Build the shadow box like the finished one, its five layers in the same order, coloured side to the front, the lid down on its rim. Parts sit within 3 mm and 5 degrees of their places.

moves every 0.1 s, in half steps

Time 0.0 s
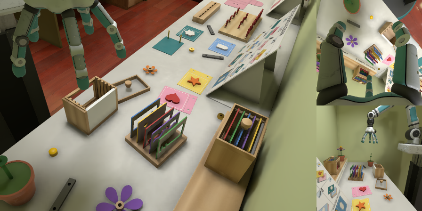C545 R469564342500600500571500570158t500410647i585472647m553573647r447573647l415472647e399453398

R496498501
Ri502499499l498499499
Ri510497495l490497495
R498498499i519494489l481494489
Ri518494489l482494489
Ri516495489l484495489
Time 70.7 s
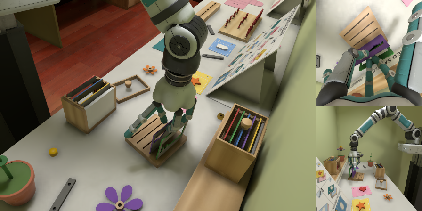C545 R522621354500600500575500434012t500486646i613463629m509511647r491511647l387464629e450492384

R498500499t500504500m497496500r503496500
Rt500504500m496496500
Rt500505500m496495499r503496500
Rt500504500m495494502r504495501
Rr505495502
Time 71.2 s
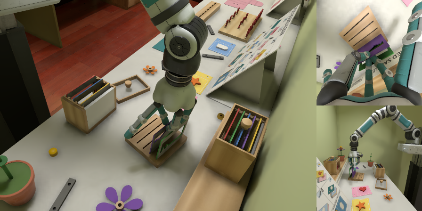C545 R522621354500600500575500434004t500491647i613463629m506507651r493508649l387464629e450492384

Rt500502498m496496497r505496499
Rt500505496i498501502m495494492r505495493l503501503
Rt500509494i494502505m493493490r507493490l506502505
Rr506494492
Rt500507496i494502505l506502505
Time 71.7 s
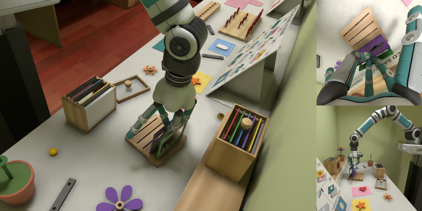C545 R522622354500600500575500434001t500493645i608465633m506507648r494507647l392465634e450493384

Ri494502505m494492494l506502505
Rt500505497i494502505l506502505
Ri494502504l506502504
R496492501i494502504m493491494l506502504
R496480501i493502504l507502504
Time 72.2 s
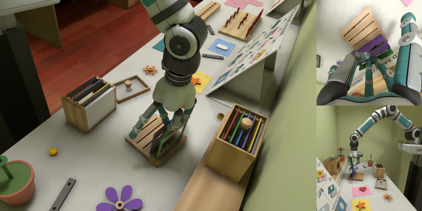C545 R522621354500600500575500434002t500493645i600468640m506507648r494507647l401468640e450492384

R489468503i493502504l507502504
R475458510498498499500i493502504l507502504
R455450521496496499500i494502503m493492494l506502503
R434448532496494501500
R420452537496492501500
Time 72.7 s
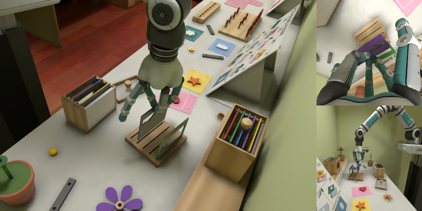C545 R510609359501600497577498436001t500493645i591471644m506507648r494507647l409471644e441479388

R417456540496492501500i498501501l502500501
R417458540498494501500
R415460540498494501500
R415460540496494501500
R415460542496494501500
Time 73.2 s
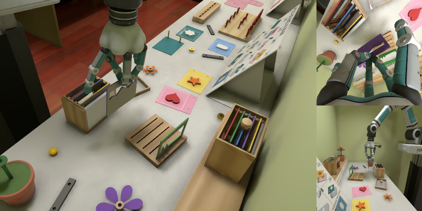C545 R490599369501600493581495441001t500493645i590471645m506507648r494507647l411471645e423462397

R418464538498494501500
R425470534498494501500
R437478529498494499500
R448486526498496499500
R460494518498498501500
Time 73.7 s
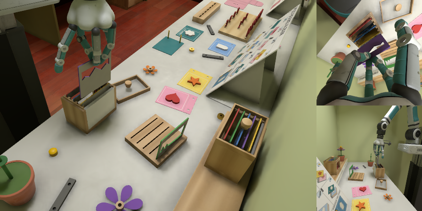C545 R470592378502600490584493446001t500493645i590471645m506507648r494507647l411471645e406453405

R472500511
R484504506500498500500
R493504502
R496502499
hold
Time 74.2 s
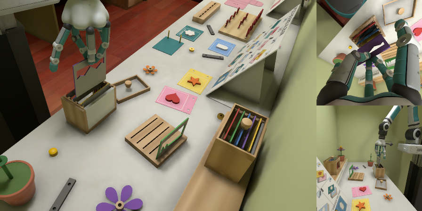C545 R468593379502599490584493447001t500493645i590471645m506507648r494507647l411471645e404453406

hold
R498500501
hold
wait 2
R496500499
R496504499
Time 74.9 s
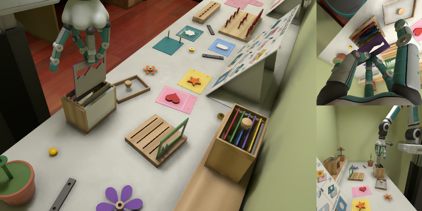C545 R468593380502599490584493447001t500493645i590471645m506507648r494507647l411471645e404453406

R498508499
R498510499501502498500r507494494
R498510501
R496510501
R496510499m492492493r506493495
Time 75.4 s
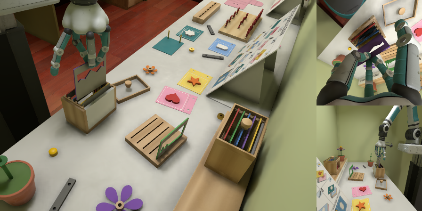C545 R467597380502599490584493446002t500493645i590471645m506507648r494508647l411471645e407453405

R498510499
R499506504
R501504504
R498508501
R496510499
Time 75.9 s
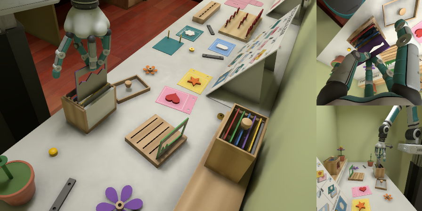C545 R468599380502599490584493446002t500493645i590471645m506507647r493508647l411471645e409454405

R497508497502500499500
R495506497503500497500
R495504497503500497500
hold
hold
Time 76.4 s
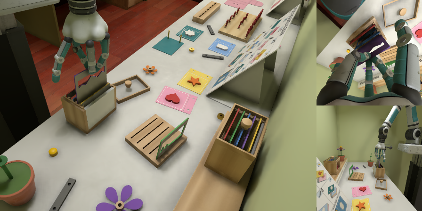C545 R467601380504600492584493446002t500493645i590471645m506507647r493508647l411471645e410455404

hold
hold
R497510497504500499500
R496522493507500498500
R494532492507500496500
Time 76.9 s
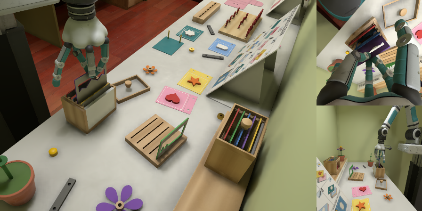C545 R467604379505600495584493445002t500493645i590471645m506507647r493507647l411471645e412456402

R495536495
R494538498
R496536501m493491494
R498532499
R498526499
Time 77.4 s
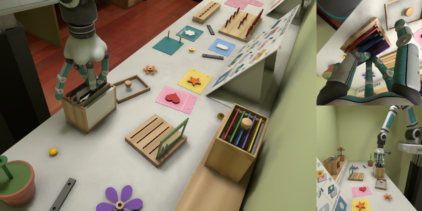C545 R467615378506600497584493445002t500493645i590471645m506507648r494507647l411471645e420460398

R496518501
R498512501
hold
hold
hold
R496498499
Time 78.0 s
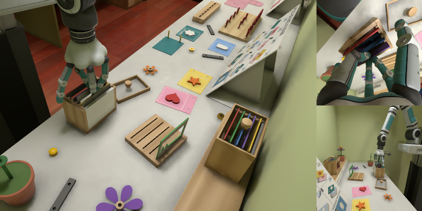C545 R467617379506600496584493445002t500493645i590471645m506507648r493507647l411471645e423462397

Rt500504498m495493495r505495496
Rt500501500m498498499r502498499
Rt500499500m500501500r500501500
Rr499501500
Rt500499499m500501499
Rm500501499r499501499
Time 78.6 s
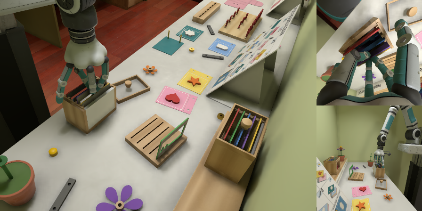C545 R467617379506600496584493445005t500491645i590471645m507509648r492509647l411471645e423462397

Rt500497500m502502500r499502500
Rt500497500m502502500r498502500
Ri504499498m502503500r499502500l496499498
Ri507498497l493498497
hold
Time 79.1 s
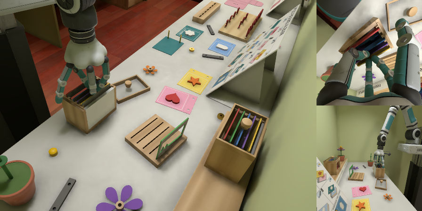C545 R467617379506600496584493445011t500488645i592471644m509511647r491511647l408470644e423462397

R498496499l496499498
R498494499
R498486501t500499501i506498496l494498496
R501476498i509497494m500500499r501500500l489497493
R521474489502502501500t500498501i513495490l488496492
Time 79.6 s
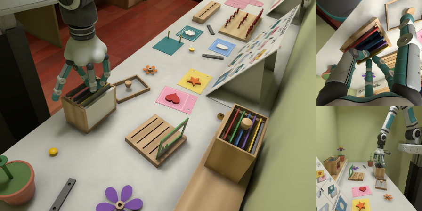C545 R467614378506600496584493445012t500487646i601468639m509512647r491511647l400467639e421461398

R545480477502504501500i510496491l490497492
R567490466501504502500i507497493
R579500461501506502500i504499497m499500500
R583504458501506502500i506498494l494498494
R583504458502506501500i504499496
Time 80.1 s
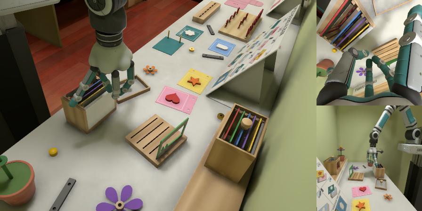C545 R483612371504600498581496442013t500486646i609465633m509512646r492511647l393465634e429467393

R582504457500506500500i503499497l495498495
R582504457500506500500l498499498
R583504458502506501500l498499498
R581504459501506502500
R574504462499506502500l496499496
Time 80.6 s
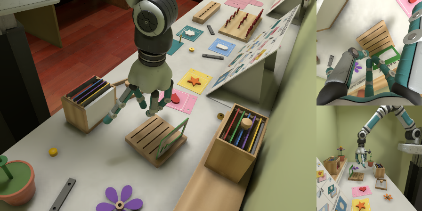C545 R509614358501600499578499437012t500486646i613463629m508512646r492511647l392465633e441480387

R566502468500504500500
R553502473501504498500
R541502478501504498500l498499498
R529500485500502500500
R519498491
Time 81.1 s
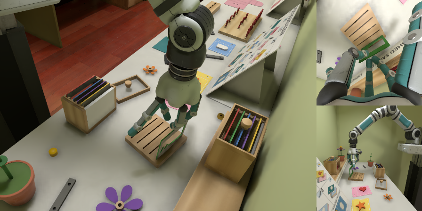C545 R524615351500600500575500434012t500486646i613463629m508512646r492511647l392465633e448491384

R509498496l496499496
R502498499
hold
R498498499l498499498
hold
hold
Rl496499496
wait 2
R499506498500502500500
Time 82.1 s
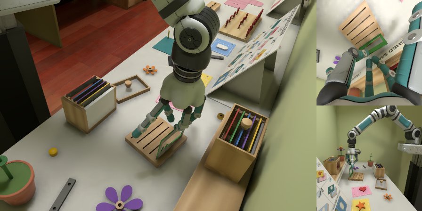C545 R525615350500600500575500434012t500486646i613463629m508512646r492511647l392465633e449492383

R501514496
R501518496
R501518498
R498516499
R498512499
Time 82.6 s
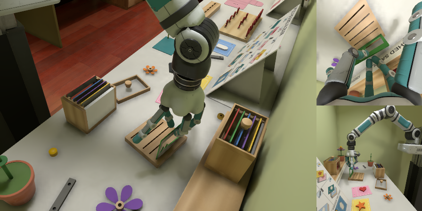C545 R526620349500600500575500433012t500486646i613463629m508512646r492511647l392465633e451496382

R498504499
hold
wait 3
Rt500503500m498497500r502497499
Rt500504500m498496500r503496499
Rm497496500r503496500
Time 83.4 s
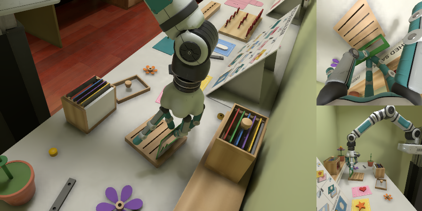C545 R526621349500600500575500434009t500488646i613463629m507510647r493510646l392465633e451497382

Rt500504500m497496500r503496500
Rt500504500m496495500r504496500
Rt500504501m495494502r505495502
R496500501t500501499i499500501m496496499r504497499
Rt500504496i496501503m495495494r505495494l498499498
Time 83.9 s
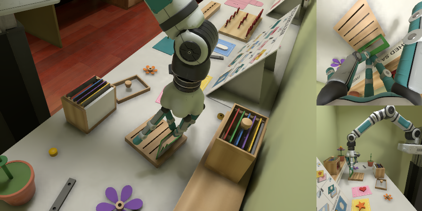C545 R526621349500600500575500434003t500491648i613463629m506507651r494507651l392465633e451496382

Rt500507494i494502505m494493491r506493491l501500501
R498498499i494502505m494494492l504501503
Rt500508496i494502505m493492494r507492494l505502504
R498498499t500507497i494502505m493492494l505502504
Ri494502505l506502504
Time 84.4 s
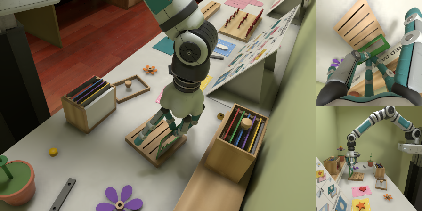C545 R526622349500600500575500434001t500493645i605466636m506507648r494507648l396466637e451497382

Ri494502504l506502504
R496490501i494502504
R496480501i494502504l505502503
R488468505i493502504
R474458512500498500500
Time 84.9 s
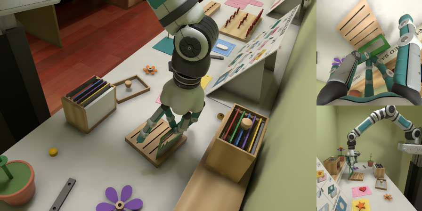C545 R525618350500600500575500434001t500493646i596469642m506507648r494507648l404469642e450494383

R452454525498496499500l503501502
R433454536496496501500i496501502l503501501
R418456543496494501500
R414460544498494501500
R412464543498494501500i498501501l503501501
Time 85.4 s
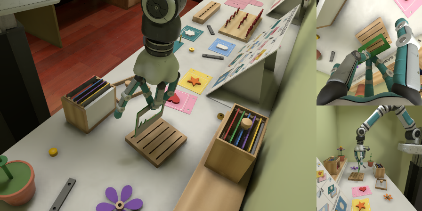C545 R507607359500600497578498437001t500493646i591470645m506507648r494507648l408470644e437475390

R414466544498494501500
R414466545498494501500
R414466545496494501500
R412466545496494501500
R412466545498494501500
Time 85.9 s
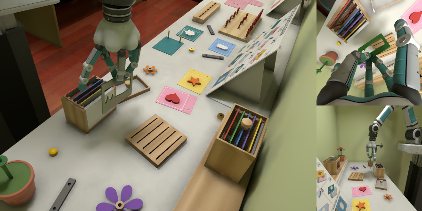C545 R484598372501600493581495442001t500493646i590471645m506507648r494507648l410471645e419459400

R417468542498496501500
R426474538498496499500
R436482533498496499500
R445490527499496502500
R459496520499498502500
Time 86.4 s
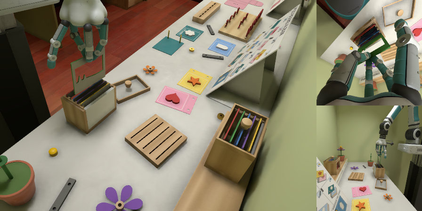C545 R466592381502600490583493445001t500493646i590471645m506507648r494507648l410471645e401452407

R474502512
R486506507
R493506502500498500500
Rm492492494r508492494
hold
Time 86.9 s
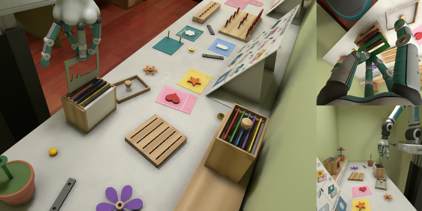C545 R461593383501600490584494447001t500493646i590471645m506507648r494507648l410471645e400451408

R498500499
hold
hold
hold
R498500499
R498506499498500499500
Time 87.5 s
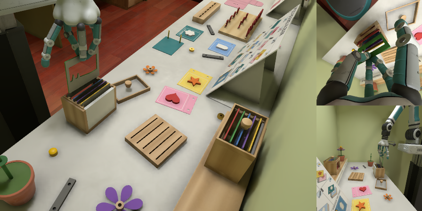C545 R462594383501599490584494447001t500493646i590471645m506507648r494507648l410471645e400451408

R498510499
R496510499
R496510499498500499500
R498510499
R498508499
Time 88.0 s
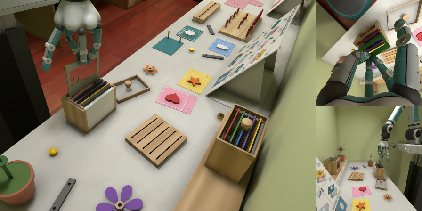C545 R462597383501599488584493447001t500493646i590471645m506507648r494507648l410471645e403452407

R498506499
R499506504
R501506504
R500508500
R497510497502500499500
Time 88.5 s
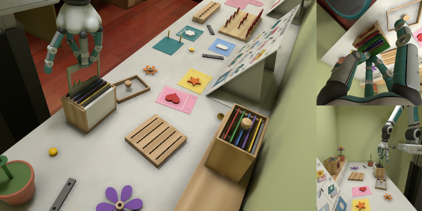C545 R462599384501599488584493447001t500493646i590471645m506507648r494507648l410471645e405453407

R495508495
R495506495502502499500
hold
R496500501
hold
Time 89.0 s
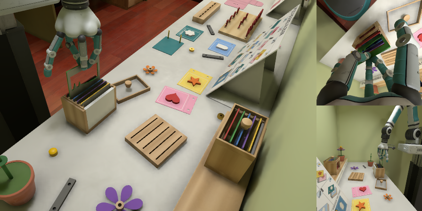C545 R461601383502599490584493446001t500493646i590471645m506507648r494507648l410471645e406453406

R498498499t500506497m491492493r508491493
hold
Rm493492494
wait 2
R495510497505498497500
R493520494507496496500
R494530492507498496500
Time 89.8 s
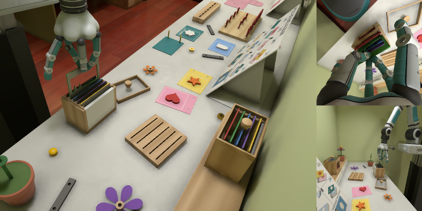C545 R461603383504600493584493447001t500493646i590471645m506507648r494507648l410471645e408454404

R495538495505500497500
R497540497
R498536499501500498500
R498532499
R496528499
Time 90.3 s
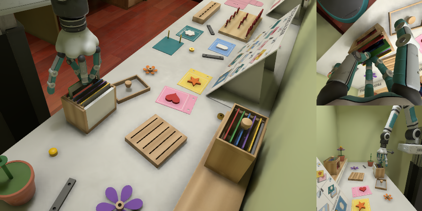C545 R461614382505600495584493447001t500493646i590471645m506507648r494507648l410471645e417459400

R496520501
R498512499m492492494
hold
R498500499
hold
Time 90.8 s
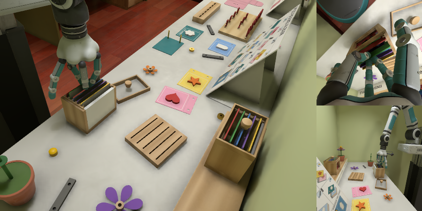C545 R461617382505600495584493447001t500493646i590471645m506507648r494507648l410471645e421460399

hold
Rt500503499m495496497r504496497
Rt500500499m500499500r500499500
Rt500499500m500501500r500501500
Rm501501500
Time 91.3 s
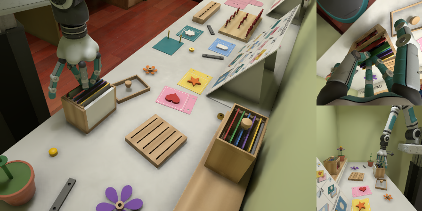C545 R461617382505600495584493447004t500491646i590471645m507508648r493508648l410471645e421460399

Rt500499500r500501499
Rt500499500m501501500
Rt500495499i502500499m503504499r497504499l498499499
Rt500490500i512496493m505508499r496506500l489496494
Rt500488500i517494489m507512498r495509499l484495491
Rt500488501i518494488m507511499r494509500l485495490
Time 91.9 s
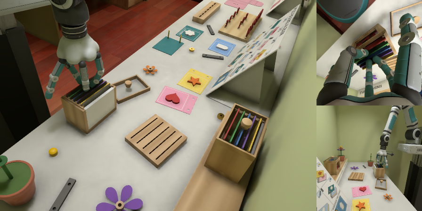C545 R461617382505600495584493447018t500483645i598468640m511514647r490513647l402468640e421460399

R496498501t500489501i512496491m504507500l488496491
Rt500495501i508498494m502503501l491497493
Rt500499501i504499496r499502500l493498494
R498498499t500501500i503499497
hold
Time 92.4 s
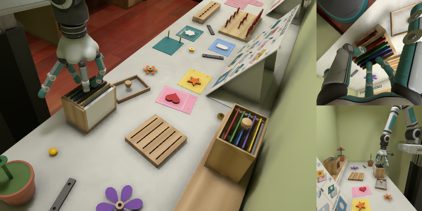C545 R461617382505600495584493447034t500475647i612464630m515521647r486520647l388464630e420460399

R498496499
R498490499
R498478499
R507474512500504500500
R528482536501514502500
